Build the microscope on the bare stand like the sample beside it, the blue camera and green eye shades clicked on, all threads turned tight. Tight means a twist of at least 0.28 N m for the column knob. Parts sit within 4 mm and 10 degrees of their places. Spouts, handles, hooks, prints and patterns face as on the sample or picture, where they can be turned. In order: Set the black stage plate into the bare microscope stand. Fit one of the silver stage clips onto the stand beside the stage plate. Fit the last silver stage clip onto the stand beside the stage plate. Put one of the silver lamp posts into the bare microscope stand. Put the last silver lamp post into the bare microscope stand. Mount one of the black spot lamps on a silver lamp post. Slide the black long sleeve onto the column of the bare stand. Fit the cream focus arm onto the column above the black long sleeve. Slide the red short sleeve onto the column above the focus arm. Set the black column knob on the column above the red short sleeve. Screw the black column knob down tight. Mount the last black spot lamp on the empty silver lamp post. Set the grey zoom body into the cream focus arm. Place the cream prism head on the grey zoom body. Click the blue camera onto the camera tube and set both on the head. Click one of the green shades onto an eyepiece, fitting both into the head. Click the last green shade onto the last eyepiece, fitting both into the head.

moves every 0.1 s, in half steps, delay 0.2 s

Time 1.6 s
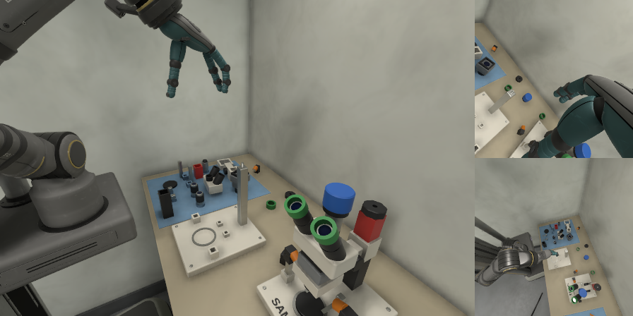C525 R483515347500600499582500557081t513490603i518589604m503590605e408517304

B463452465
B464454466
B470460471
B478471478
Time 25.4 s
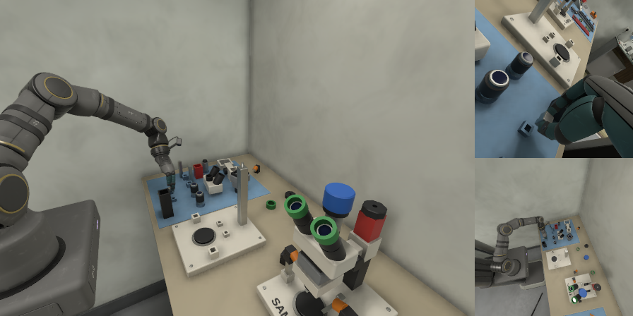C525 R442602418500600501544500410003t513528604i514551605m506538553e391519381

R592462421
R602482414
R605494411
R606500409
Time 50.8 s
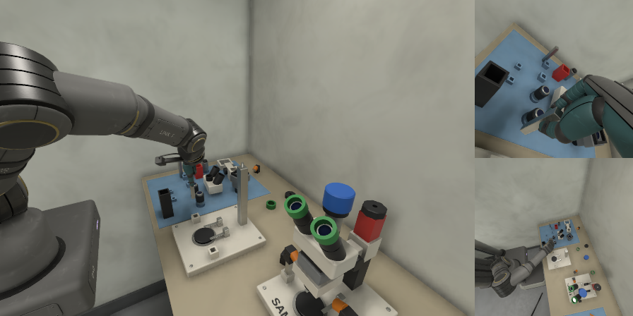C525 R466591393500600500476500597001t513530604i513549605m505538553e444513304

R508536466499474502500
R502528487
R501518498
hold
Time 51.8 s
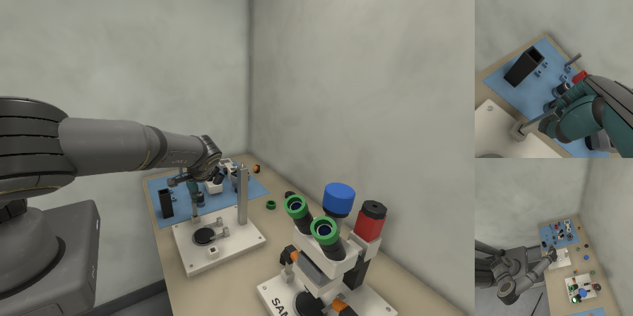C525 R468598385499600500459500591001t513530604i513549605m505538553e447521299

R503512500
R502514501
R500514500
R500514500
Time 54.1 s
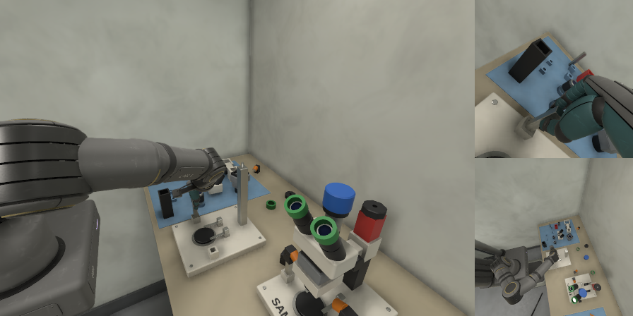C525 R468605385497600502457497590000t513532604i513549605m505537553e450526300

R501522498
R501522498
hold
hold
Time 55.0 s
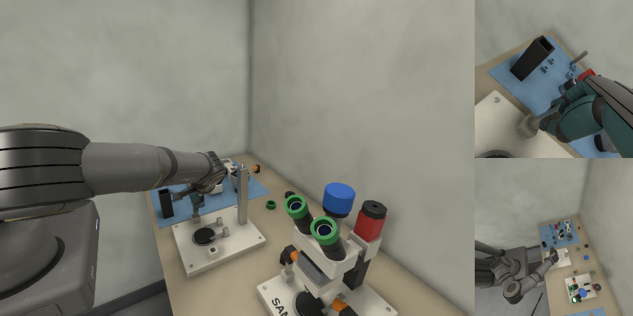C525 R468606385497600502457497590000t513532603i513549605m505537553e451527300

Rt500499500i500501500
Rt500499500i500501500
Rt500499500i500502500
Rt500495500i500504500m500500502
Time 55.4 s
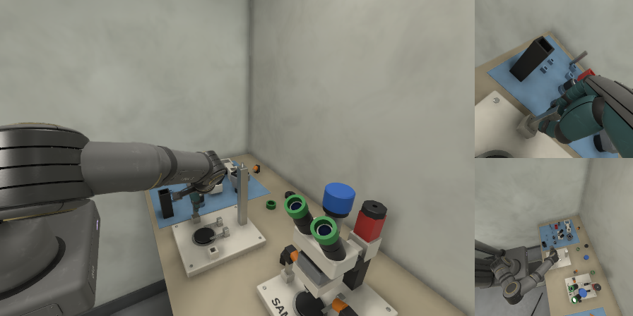C525 R468606385497600502457497590003t513529604i513551605m505537553e450527299

Rt500494500i500505500
Ri500502500m500499506
Rt500498501m500500505
R501496498t500497501i500502500
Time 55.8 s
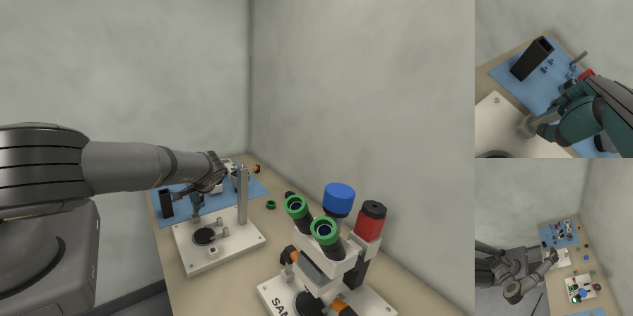C525 R468606385497600502457497590010t513523604i513556605m506537557e450527299

R501486498m500501503
R501470498t500498500m500500503
R503450500
R503438500
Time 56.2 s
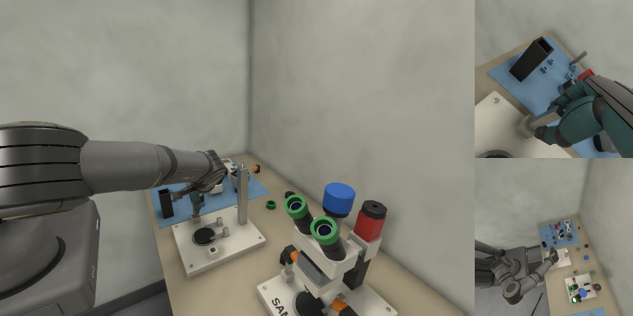C525 R469604385497600502457497590014t513521605i513558605m506537560e450526299

R501440498m500500501
R501452498
R501470498
hold
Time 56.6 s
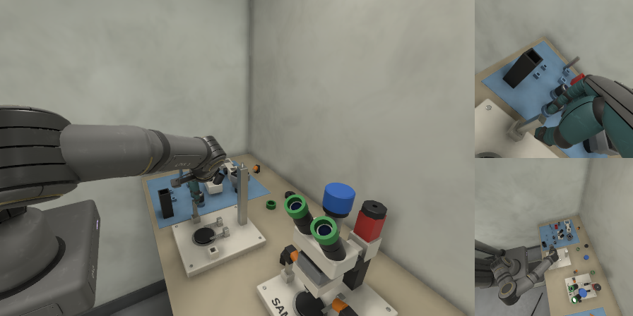C525 R469594385497600502457497590014t513521605i513558605m506537562e447522298

hold
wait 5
R500502500
hold
hold
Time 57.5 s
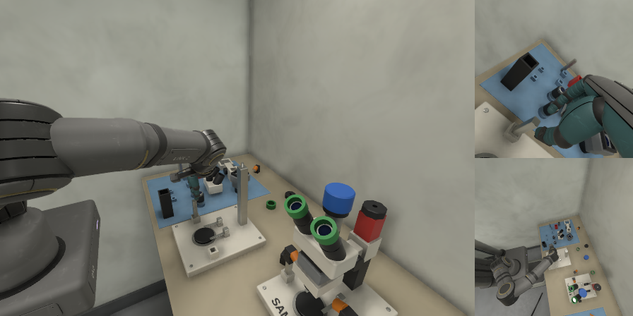C525 R469593385497600502457497590014t513521605i513558605m506537562e447521298

hold
hold
R502480501
R499460504
R492442524500496500500
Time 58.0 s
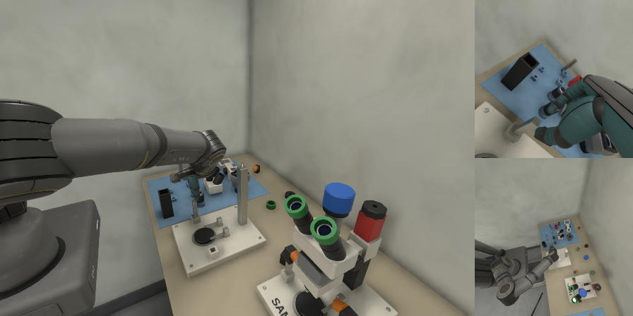C525 R469593385497600502457497590014t513521605i513558605m506537562e447521298

R481438548500494500500
R467456583500488500500
R458478606501488498500
R451502621500484497500
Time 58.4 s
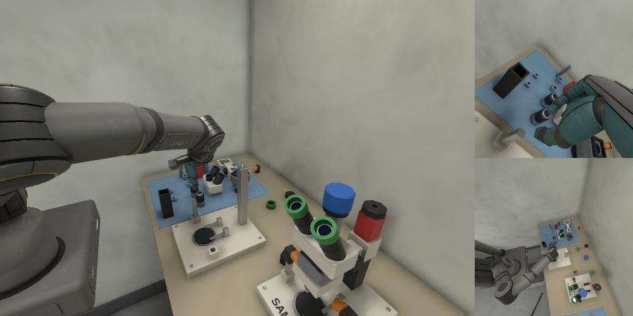C525 R467584391497600502454497589014t513521605i513558605m506537562e446517302

R449514627500484497500
R450520630500484497500
R448520629501486498500
R449520627501486498500e515534616
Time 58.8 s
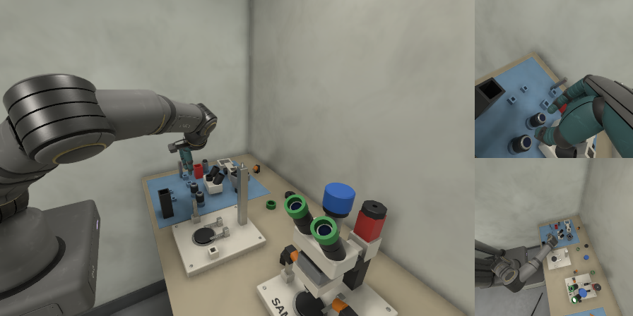C525 R459585411498600501446498584014t513521605i513558605m506537562e451518319

R449520627500486497500e507540618
R449520627500484497500e497544623
R449520627500484497500
R449522627500484497500
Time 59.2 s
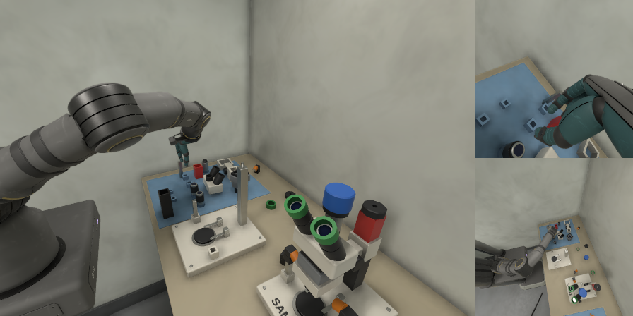C525 R451588432499600501440499580014t513521605i513558605m506537562e453524338

R451522626501486498500
R454530618501486498500
R460536603501488498500
R473542570
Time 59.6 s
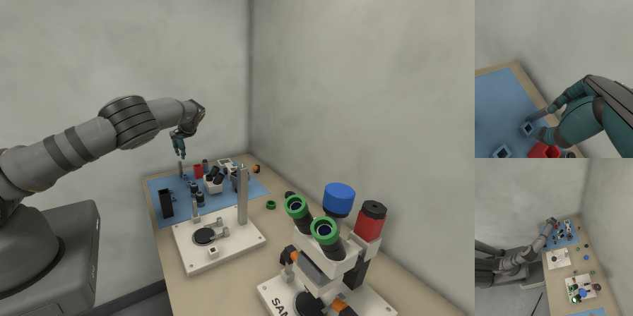C525 R442592452500600500433500574014t513521605i513558605m506537562e447533359

R485542536
R496530512
hold
R501504498500500500500
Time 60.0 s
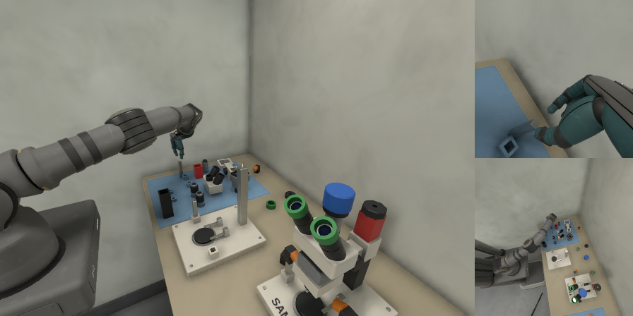C525 R439599461500600500430500572014t513521605i513558605m506537562e441540369

hold
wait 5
R501496496
hold
hold
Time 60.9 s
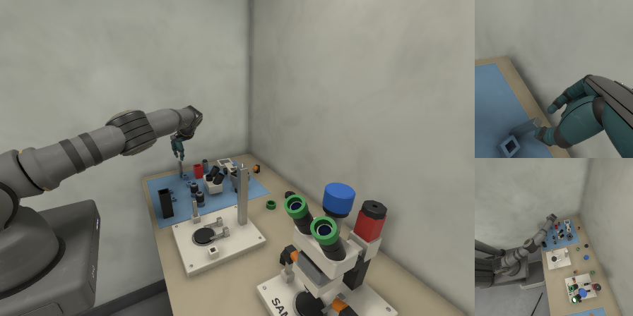C525 R439600461500600500430500572014t513521605i513558605m506537562e441541369

R501498498
hold
hold
R501514498
R501528498
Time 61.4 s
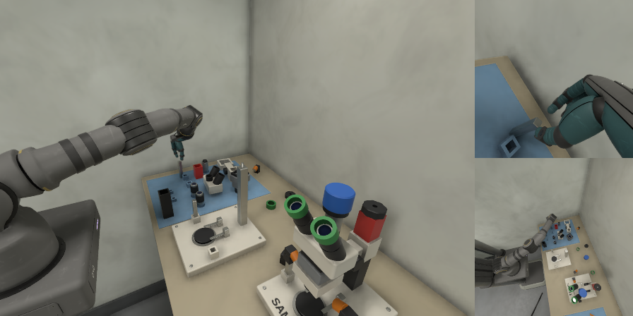C525 R439599461500600500430500572014t513521605i513558605m506537562e441541369

R501540498
R501542498
R501542498
R501538498
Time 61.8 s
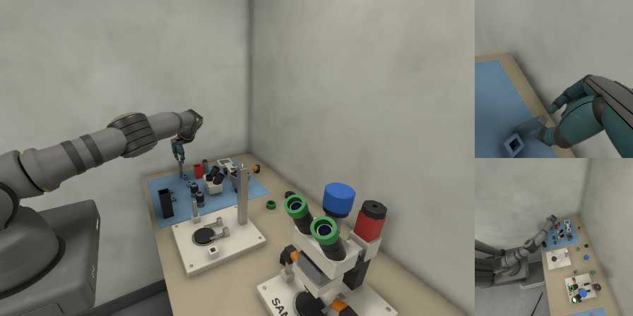C525 R439605461500600500431500572014t513521605i513558605m506537562e442543369

R500526500
hold
hold
Rt500504500i500497500
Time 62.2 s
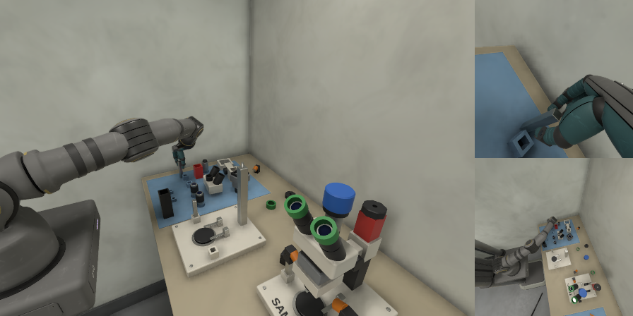C525 R439610461500600500430500572014t513521605i513558605m506537562e441546370

Rt500506500i500495500
Ri500495500
Rt500505500i500494500
Rt500505500i500494500
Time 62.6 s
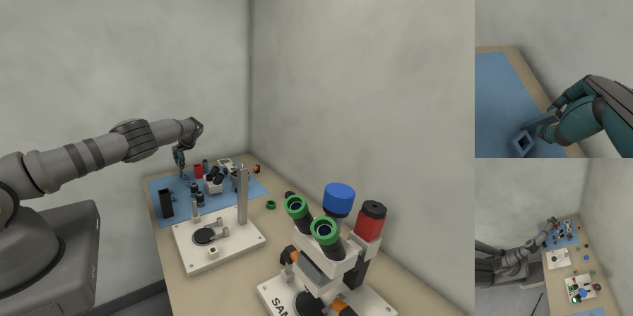C525 R439610461500600500430500572007t513525605i513554606m506537562e441546370

Rt500505500i500494500
Rt500501499i500497499
Rt500505498i501494498
Rt501509497i502491497m500500498
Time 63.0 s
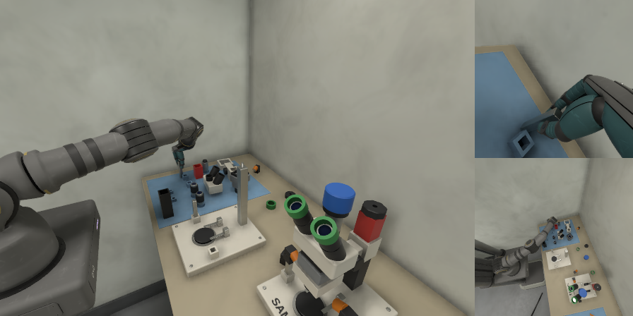C525 R439610461500600500430500572003t513528605i513550606m506537562e441546370

Rt501512496i502490496m500500497
hold
Ri501489496m500500497
hold
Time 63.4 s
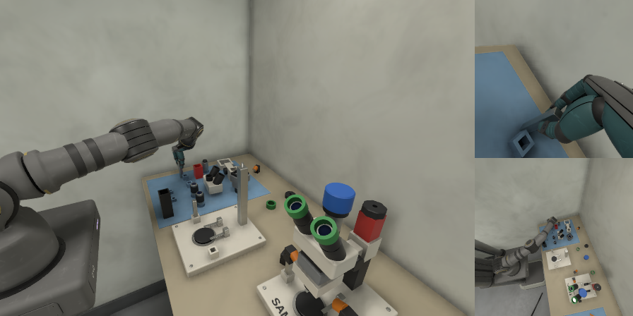C525 R439610461500600500430500572001t513529604i514549605m506537559e441546370

Rm500500497
hold
hold
R500480497m500500498
R500462497
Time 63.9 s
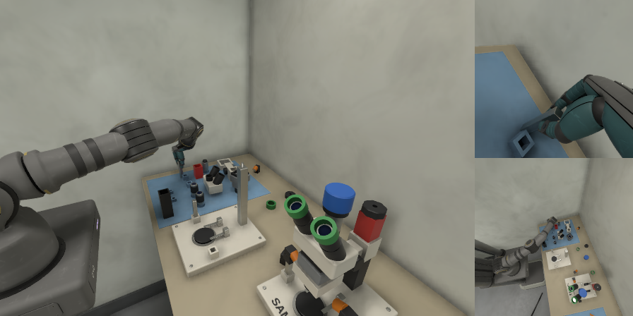C525 R439610461500600500430500572001t513529604i513549605m506537556e441546370

R501442498
R502430497m500500498
R508410493
R517398480500502500500
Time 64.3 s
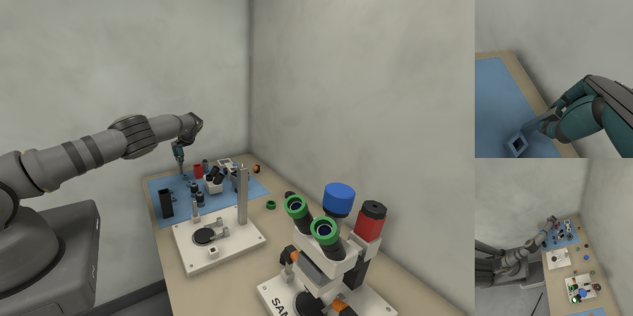C525 R439601461500600500431500572001t513529604i513549605m506537554e441542369

R541406456500504500500e526452452
R566428429500508500500e541454428
R587460408500510500500
R599480399500510500500
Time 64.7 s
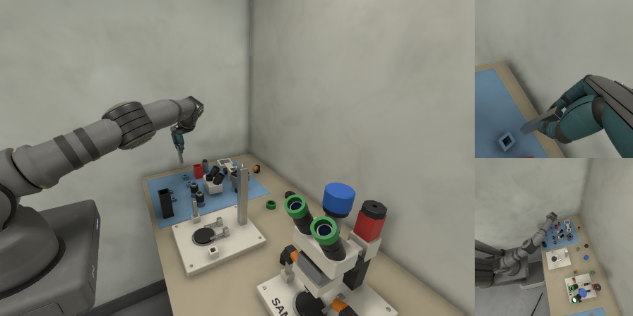C525 R444588456500600500432500573001t513529604i513549605m506537553e444534363

R601494396499510502500
R601498396499512502500
R601500396499512502500
R599500392500512500500
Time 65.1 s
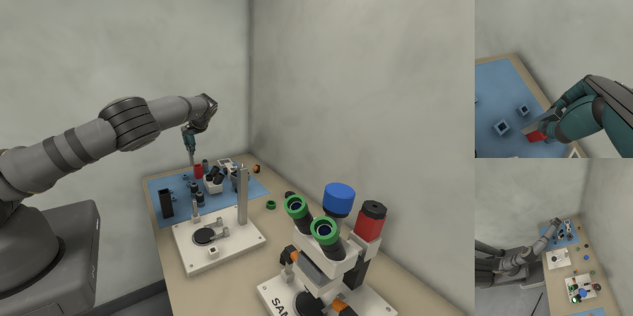C525 R462586438500600500437500578001t513529604i513549605m506537553e452530348

R593502387500512500500
R583500383500512500500
R569500374500512500500e509490402
R554500368500512500500
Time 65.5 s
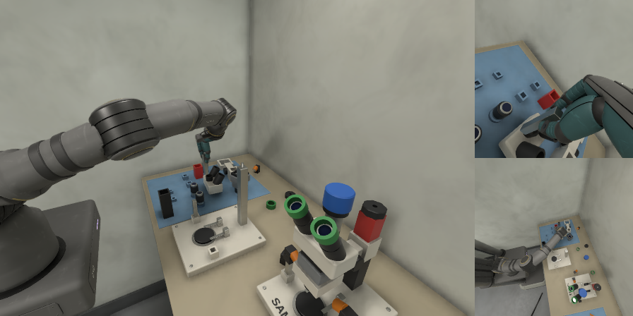C525 R476586420500600500443500582001t513529604i513549605m506537553e455528335

R537502360499512502500
R523500357499510502500
R514500355499510502500
R508500356500510500500
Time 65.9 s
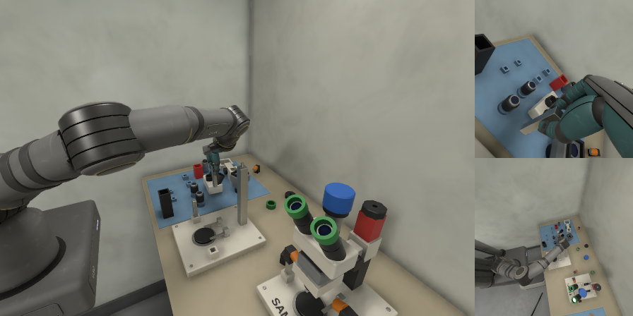C525 R483587398500600501448499585001t513529604i513549605m506537553e454525317

R507502355498510499500
R505502356497512500500
R505504356499510502500e448490406
R505510361499510502500e448498413
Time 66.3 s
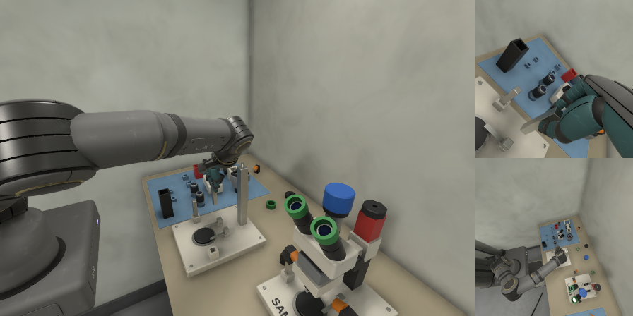C525 R484587378501600500453500588001t513529604i513549605m506537553e448521300

R505530376499510502500
R503550400
R502558437
R502554467500502500500
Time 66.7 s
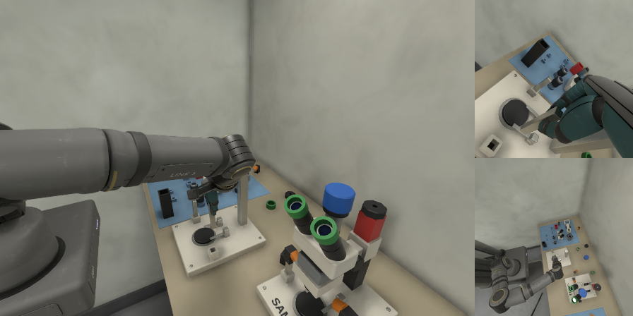C525 R485590357500600500458500591001t513529604i513549605m506537553e440522287

R501536488
hold
hold
hold
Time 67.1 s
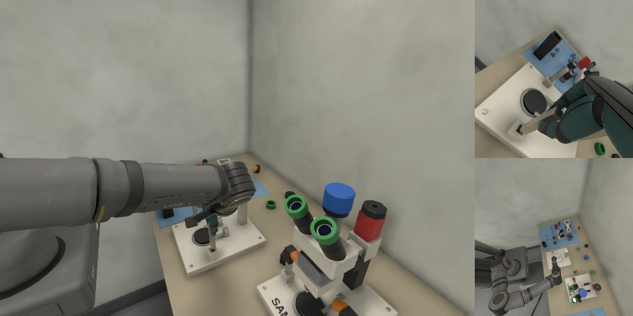C525 R485598353500600500459500591001t513529604i513549605m506537553e440525285

hold
hold
R500500503
hold
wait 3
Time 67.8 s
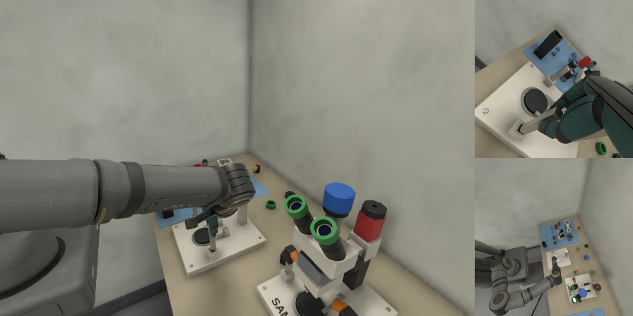C525 R485598353500600500459500591001t513529604i513549605m506537553e440525285

R502504501500500503500
R502508501501500506500
R502510501
R502512501502500504500
R502512501
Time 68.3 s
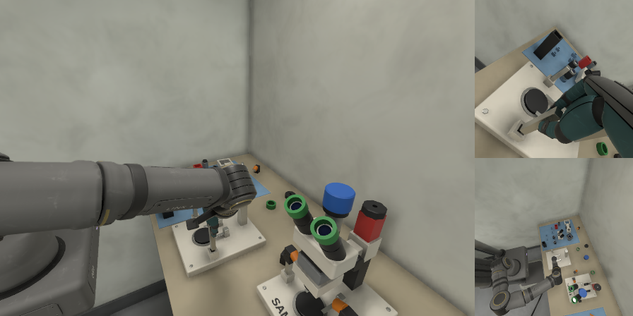C525 R485599353498600501459498591001t513529604i513549605m506537553e441526285

R502512501
R500512500
R500514500
R500516500
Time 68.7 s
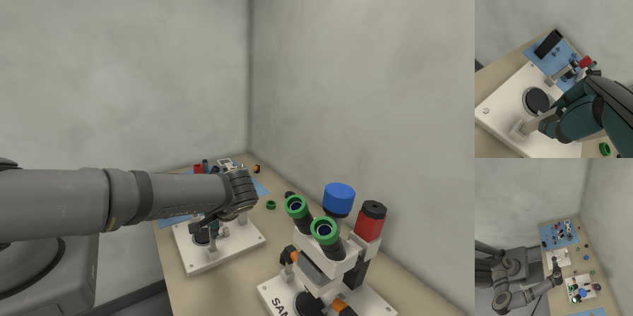C525 R485601353497600501459498591001t513530604i513549605m506537553e442527285

R500498500
hold
R500494500
hold
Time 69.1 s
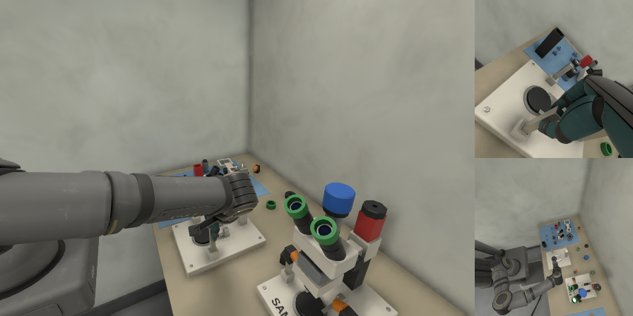C525 R485601353497600501459498591001t513530604i513549605m506537553e442527285

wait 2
R500502500
R500506500t503520492i504479490m500500501
R500510500t505532483i507468480
R501514498t506538476i509463473
R501518498
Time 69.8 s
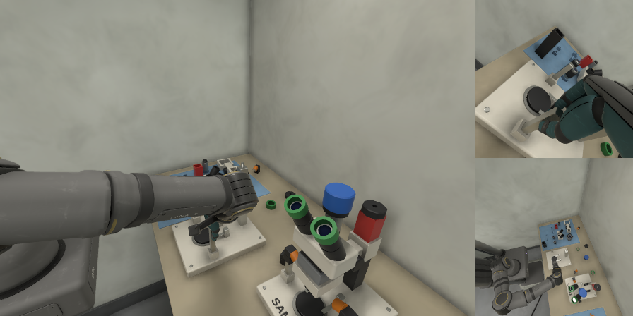C525 R485602353497600501459498591000t513530604i514548605m506537554e442528285

R501520498m500500499
R501522498t507537477i509463473
R501522498
R501522498
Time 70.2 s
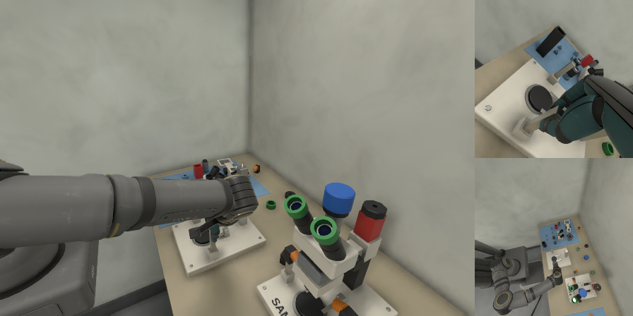C525 R485604353497600501458497591000t512531604i514548605m506537553e443529285

R501520498
R501520498
R500522497
hold
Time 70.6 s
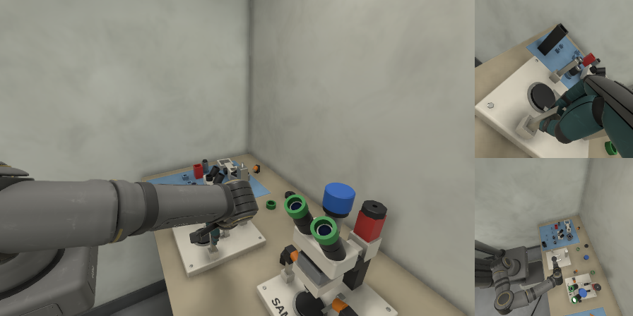C525 R485605353497600502459497591000t513531604i513548605m506537553e443530286

hold
R501520498
hold
hold
hold
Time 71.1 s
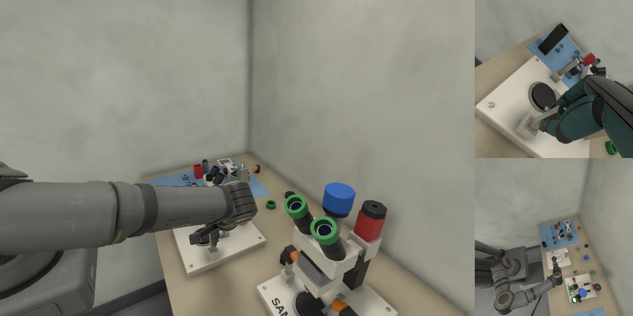C525 R485606353497600502459497591000t513531604i513548605m506537553e443530285

R500508500
R500498500t504530484i506470482
R500498500500500500500t501511496i502489496
R500498500t500499500i500501500
Rt500499500
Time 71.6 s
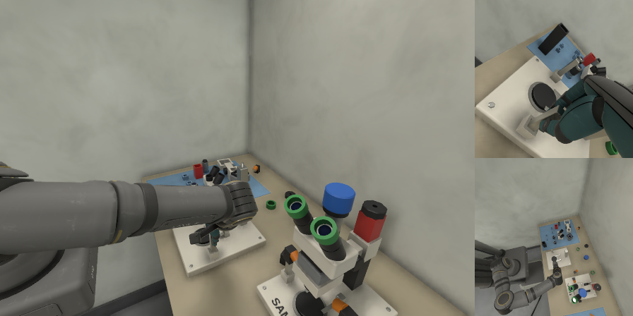C525 R485606353497600502459497591000t513530604i514548605m506537553e443529285

Rt500499500i499501500
Rt500499500i499502500
Rt500495500i499505500m500500501
Ri500505500m500498503
Ri500503500m500499506
